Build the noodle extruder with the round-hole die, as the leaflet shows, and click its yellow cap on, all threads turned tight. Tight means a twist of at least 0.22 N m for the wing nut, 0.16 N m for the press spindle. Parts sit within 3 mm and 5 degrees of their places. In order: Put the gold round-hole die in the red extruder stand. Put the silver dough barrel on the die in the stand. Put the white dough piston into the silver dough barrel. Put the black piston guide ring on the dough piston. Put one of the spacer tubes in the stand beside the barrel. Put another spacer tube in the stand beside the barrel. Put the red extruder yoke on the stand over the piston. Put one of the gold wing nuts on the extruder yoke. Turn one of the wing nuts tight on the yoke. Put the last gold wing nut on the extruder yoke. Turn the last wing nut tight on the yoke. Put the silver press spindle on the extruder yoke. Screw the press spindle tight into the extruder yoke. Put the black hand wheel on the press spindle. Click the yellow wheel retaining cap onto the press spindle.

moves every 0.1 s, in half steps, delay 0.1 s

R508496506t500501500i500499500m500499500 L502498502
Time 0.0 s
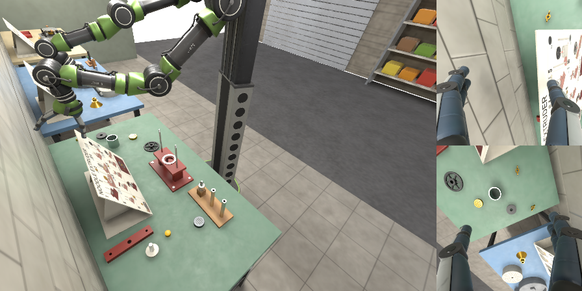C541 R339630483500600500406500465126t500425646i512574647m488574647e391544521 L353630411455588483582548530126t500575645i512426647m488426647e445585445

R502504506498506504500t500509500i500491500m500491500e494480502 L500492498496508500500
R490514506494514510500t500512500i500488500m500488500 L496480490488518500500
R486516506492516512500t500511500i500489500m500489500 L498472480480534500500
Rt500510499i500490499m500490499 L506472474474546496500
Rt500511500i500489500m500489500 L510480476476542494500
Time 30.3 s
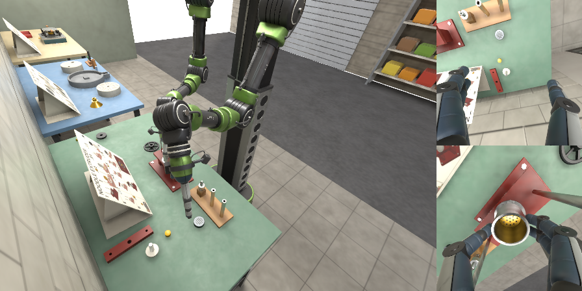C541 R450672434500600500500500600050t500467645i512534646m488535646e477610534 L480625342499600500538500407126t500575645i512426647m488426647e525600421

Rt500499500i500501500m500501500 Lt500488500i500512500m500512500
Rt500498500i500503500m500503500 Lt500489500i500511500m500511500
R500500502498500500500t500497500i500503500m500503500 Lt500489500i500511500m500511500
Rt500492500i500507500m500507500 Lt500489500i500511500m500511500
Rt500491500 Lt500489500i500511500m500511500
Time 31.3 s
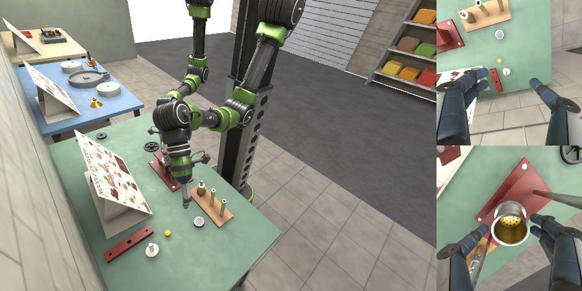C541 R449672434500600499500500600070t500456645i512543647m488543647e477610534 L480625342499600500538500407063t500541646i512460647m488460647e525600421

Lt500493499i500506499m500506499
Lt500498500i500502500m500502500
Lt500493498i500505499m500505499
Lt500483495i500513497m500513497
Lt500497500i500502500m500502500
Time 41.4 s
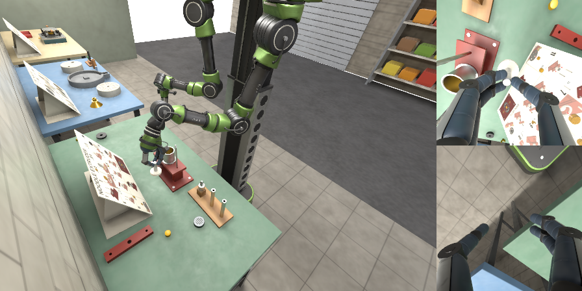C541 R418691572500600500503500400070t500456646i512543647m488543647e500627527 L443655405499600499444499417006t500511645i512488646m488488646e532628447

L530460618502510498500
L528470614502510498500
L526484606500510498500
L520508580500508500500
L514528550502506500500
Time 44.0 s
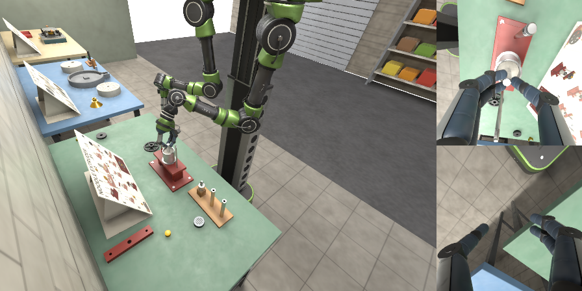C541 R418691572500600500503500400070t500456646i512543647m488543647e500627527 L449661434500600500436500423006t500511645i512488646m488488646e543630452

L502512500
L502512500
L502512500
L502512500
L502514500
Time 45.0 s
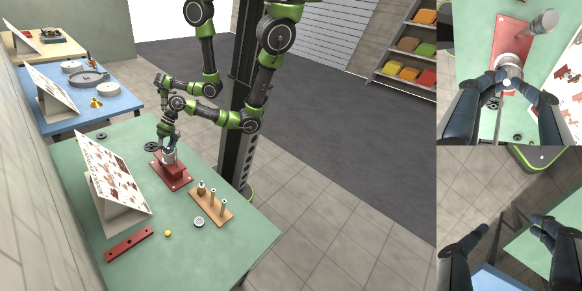C541 R418691572500600500503500400070t500456646i512543647m488543647e500627527 L449667434500600500436500423006t500511645i512488646m488488646e545630452

hold
L502500500t500496499i500504499m500504499
Lt500499500i500501500m500501500
Lt500501500i500499500m500499500
Lt500502500i500497500m500497500
Lt500503500i500496500m500496500
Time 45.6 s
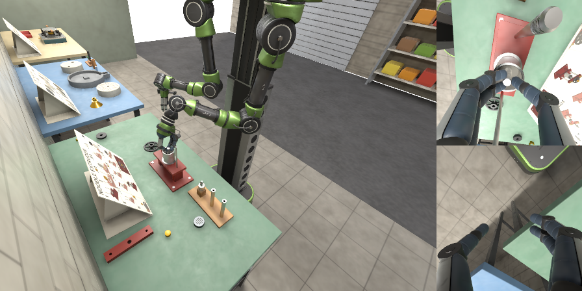C541 R418691572500600500503500400070t500456646i512543647m488543647e500627527 L449667434500600500436500423008t500512646i512487646m488487646e545630452

Lt500503500i500496500m500496500
Lt500503500i500498500m500498500
Lt500503500
hold
Li500499500m500499500
hold
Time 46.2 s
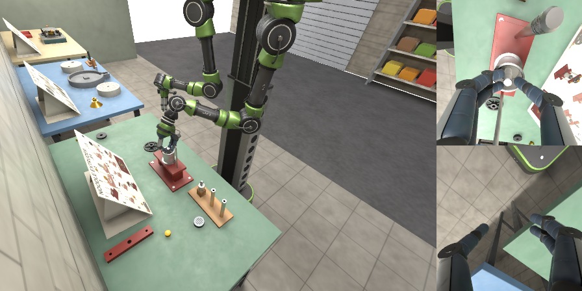C541 R418691572500600500503500400070t500456646i512543647m488543647e500627527 L449667434500600500436500423017t500517646i512483646m488483646e545630452

hold
R484498486500492500500t500494500i500506500m500506500 L502474500500498500500t500506500i500495500m500495500
R464498468500484500500t500492500i500508500m500508500 L504446498500494500500t500507500i500494500m500494500
R440500448500476500500 L510416490500488500500
R422500434500470502500 L522400480500480500500
R410500424500464502500i500502500 L542400460500476500500
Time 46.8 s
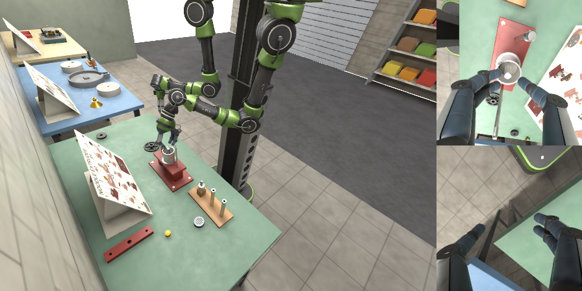C541 R409691565500600500516500401084t500449646i512550647m488550647e496628531 L451655433500600500441500419029t500524646i512478647m488478646e542629452

R406498418500462500500 L560412440500472500500
R404498414498460500500 L578432424500472500500
R402498414498460502500 L588452414500472498500
R402498414498460502500 L594468408500472498500
R402498414498460502500 L596476406498472498500
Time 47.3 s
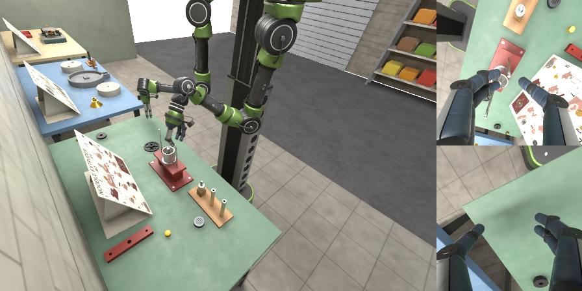C541 R387692546500600500544500410085t500448646i512551647m488550647e481630535 L467640417499600501459500409030t500524646i512477647m488477647e545630451

R402498414500460502500 L596482406498472498500
R402498414500460500500 L596482404498472498500
R400498414500460500500 L596484404498470498500
R400498414498460500500 L598484406498470500500
R402498414498460502500 L600484408498472500500
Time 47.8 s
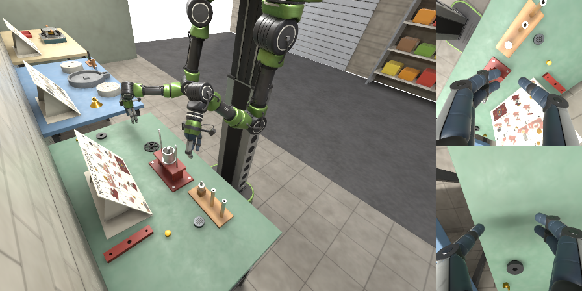C541 R365692527501600501569500428085t500448646i512551647m488550647e461628531 L487636396499600500480500402030t500524646i512477647m488477647e550630452

R402498414498460502500 L602484410500472498500
R402496416498462502500 L604482412500472498500
R402496416498462502500 L608482416498472498500
R406496418500462502500 L612482422498472498500
R414498424500464502500 L614482426498472498500
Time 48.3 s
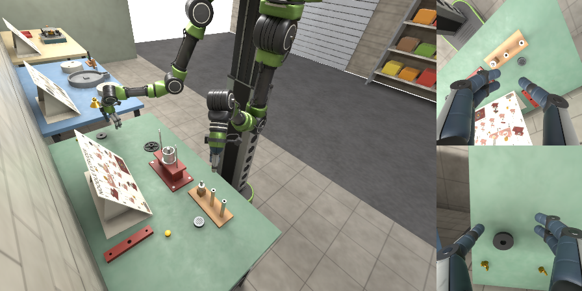C541 R343692508501600501587500452085t500448646i512551647m488550647e440622524 L510633378499600501501501400030t500524646i512477647m488477647e550630450

R428498436500470502500 L618482432498470498500
R444496452498478502500 L620482437498470498500
R466496470498486502500 L624482445498470498500
L626482451500472500500
L630482457500472500500
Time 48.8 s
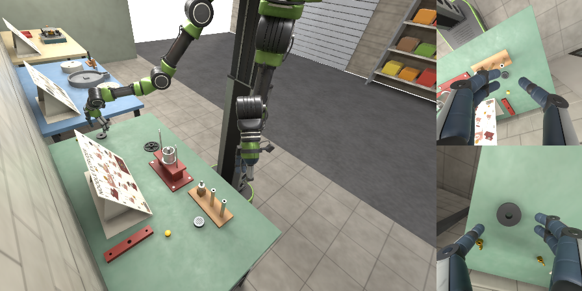C541 R332692498500600500594500466085t500448646i512551647m488550647e428614518 L535629364499600500523500403030t500524646i512477647m488477647e549630444

L632482461500472498500
R502498502500500500500 L634482467498472498500
L634482473498472498500
L634482479500472498500
L634482485500472498500
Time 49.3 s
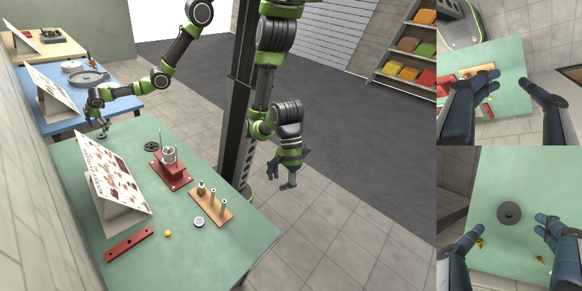C541 R332692498500600500594500466085t500448646i512551647m488550647e428614518 L564625357499600500543500410030t500524646i512477647m488477647e553628435

L636482489500470498500
L636482493500470498500
L636482497500472498500
L636482499500472498500
L636482501500472498500
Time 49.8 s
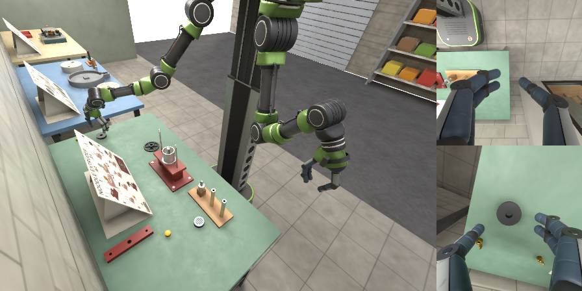C541 R332692498500600500594500466085t500448646i512551647m488550647e428614518 L593621355499600500561501421030t500524646i512477647m488477647e562626426

L636482503500472498500
L634482503500472498500
L634484501500472498500
L628484501500472498500
L620484503500474498500
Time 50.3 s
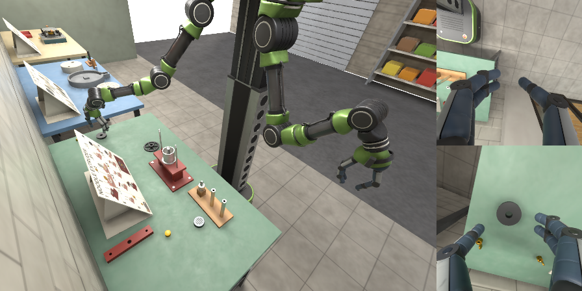C541 R332692498500600500594500466085t500448646i512551647m488550647e428614518 L622617355499600500577501436030t500524646i512477647m488477647e575620418

L602486502498478498500
L582488502498482498500
L550492502
hold
hold
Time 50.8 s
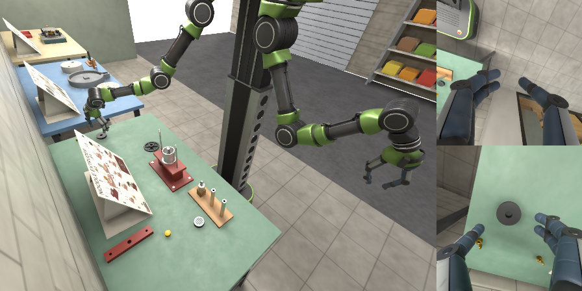C541 R332692498500600500594500466085t500448646i512551647m488550647e428614518 L638616355500600500584500445030t500524646i512477647m488477647e583616415

hold
L500498504
hold
hold
hold
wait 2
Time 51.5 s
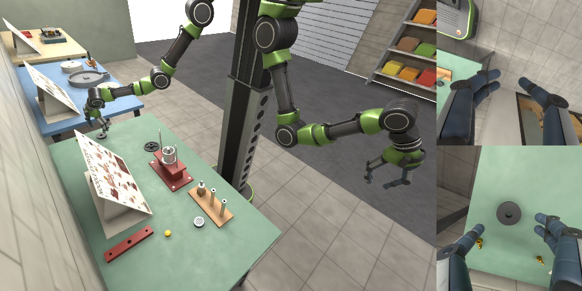C541 R332692497500600500594500466085t500448646i512551647m488550647e428614518 L638615355500600500584500445030t500524646i512477647m488477647e583616415

R500520502t500504500i500495500m500495500 L500498504
R498540504
R498556504m500495500
R496560504t500504500i500495500m500495500
R498552502t500504500i500495500m500495500
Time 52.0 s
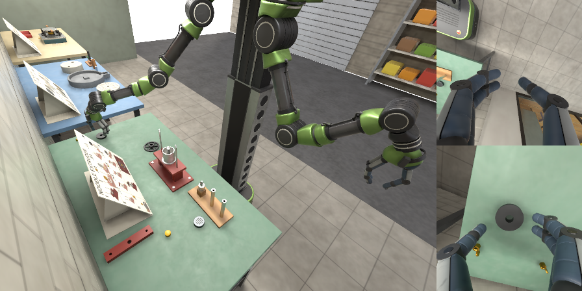C541 R331700498500600500594500466076t500452646i512546647m488545647e423611517 L638615355500600500584500445030t500524646i512477647m488477647e583616415

R500540502t500504500i500495500m500495500
R502522502t500504500i500495500m500495500
Rt500504500i500495500m500495500
Rt500505500i500495500m500495500
Rt500505500i500495500m500495500
